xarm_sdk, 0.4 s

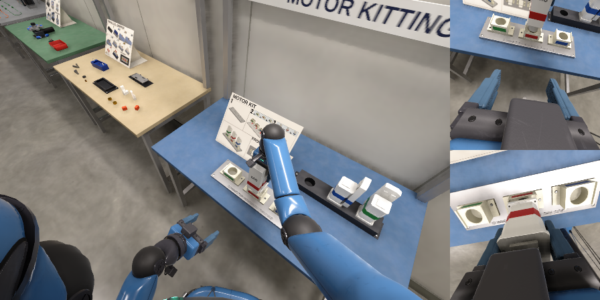R 593 -49 187, -6 3 -100, -50 -86 1, 68. L 322 126 224, 68 -38 -62, -48 -88 1, 82. Base. Camera 106 15 903, 63 12 -77, 19 -98 0
right.set_servo_cartesian([593.4, -48.6, 187.4, 179.6, 3.9, -30.3])
right.set_gripper_position(616)
left.set_servo_cartesian([322.3, 125.7, 223.6, 179.5, -51.5, -28.4])
left.set_gripper_position(741)
base.move(0.0, 0.0, 0.0)

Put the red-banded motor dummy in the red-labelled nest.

right.set_servo_cartesian([593.1, -48.8, 178.6, 179.6, 4.0, -30.3])
right.set_gripper_position(402)
left.set_servo_cartesian([322.1, 125.5, 223.7, 179.5, -51.5, -28.4])
base.move(0.0, 0.1, 0.0)
